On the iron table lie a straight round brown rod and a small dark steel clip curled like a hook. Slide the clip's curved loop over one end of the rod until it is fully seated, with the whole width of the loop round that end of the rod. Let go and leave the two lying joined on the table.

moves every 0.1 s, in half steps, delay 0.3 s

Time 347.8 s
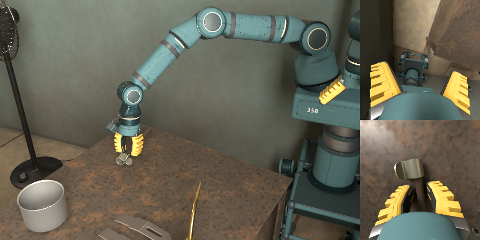C531 R455683510492598480408500539029e522591554 L601612449500600500408500539087e670533488

R508502520502500499500
R507506519
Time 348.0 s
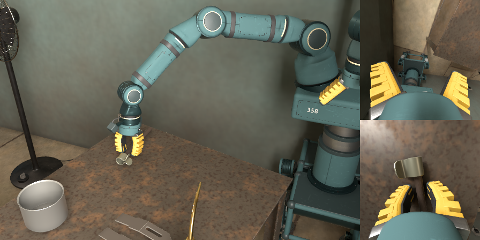C531 R456683511492598480408500539029e522589555 L601612449500600500408500539087e670533488

R506506515502500499500
R503504510
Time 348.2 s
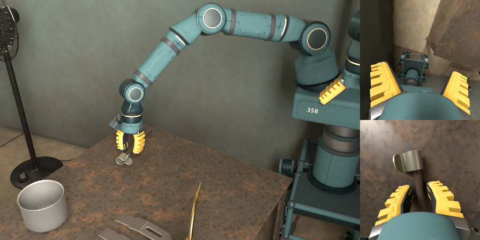C531 R457683514491598480408500539029e523588557 L601612449500600500408500539087e670533488

R502502504
hold
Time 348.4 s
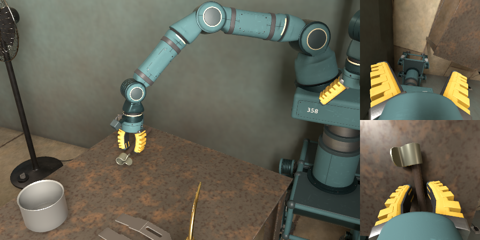C531 R458684516492598480408500539029e523587558 L601612449500600500408500539087e670533488

R501502502500502500479
hold
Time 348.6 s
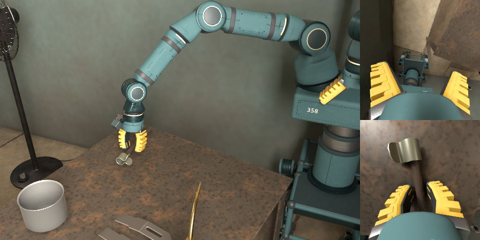C531 R458684516492598480408500539029e523587558 L601612449500600500408500539087e670533488

hold
hold
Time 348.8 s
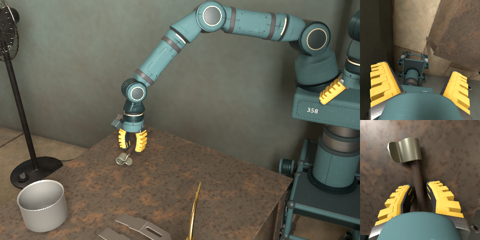C531 R458684516492598480408500539029e523587558 L601612449500600500408500539087e670533488

hold
hold
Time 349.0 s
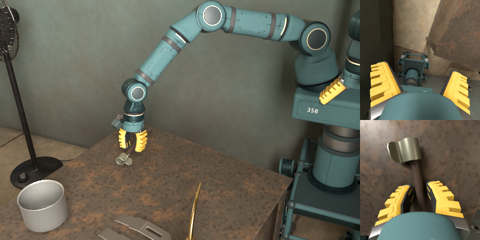C531 R458684516492598480408500540027e523587558 L601612449500600500408500539087e670533488

hold
R500500500498498501500
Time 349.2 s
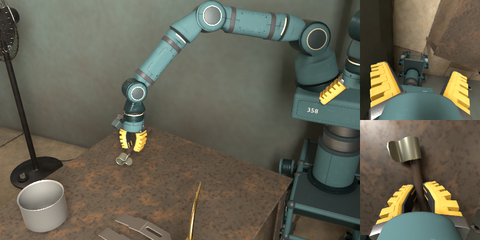C531 R458684516492598481408500540014e523587558 L601612449500600500408500539087e670533488

R500496500495498503496
hold
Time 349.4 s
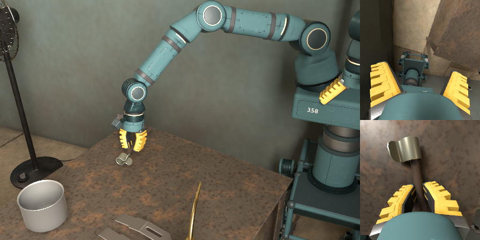C531 R458684516492598481408500540014e523587558 L601612449500600500408500539087e670533488

hold
R501498497
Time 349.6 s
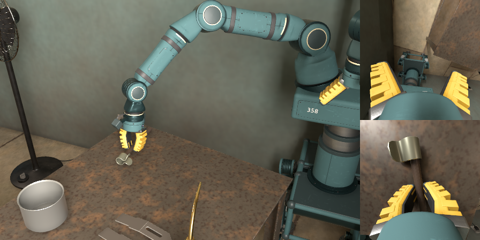C531 R458684516491597479408500539014e523586559 L601612449500600500408500539087e670533488

hold
hold
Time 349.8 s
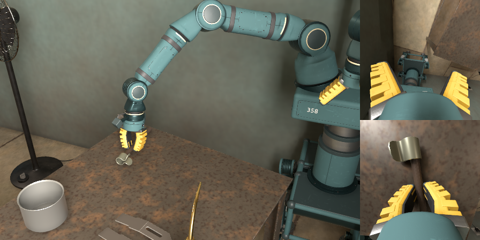C531 R458683516491597479408500539014e523586559 L601612449500600500408500539087e670533488

hold
R496498488
R492498480
R489498474
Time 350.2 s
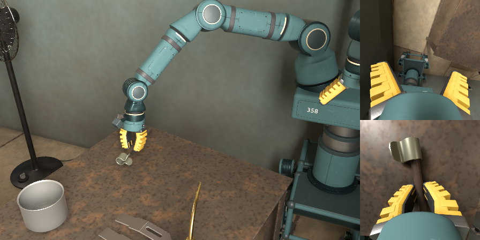C531 R458683516491597478408500539014e523586559 L601612449500600500408500539087e670533488

R490498476
R491500478
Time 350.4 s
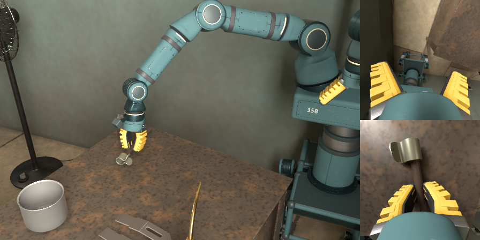C531 R458683515491597478408500539014e523587558 L601612449500600500408500539087e670533488

R493502483
R495502491
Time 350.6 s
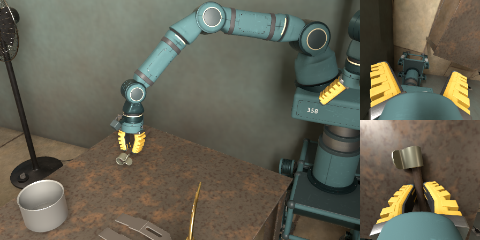C531 R456683512491597478408500539014e522589556 L601612449500600500408500539087e670533488

hold
hold
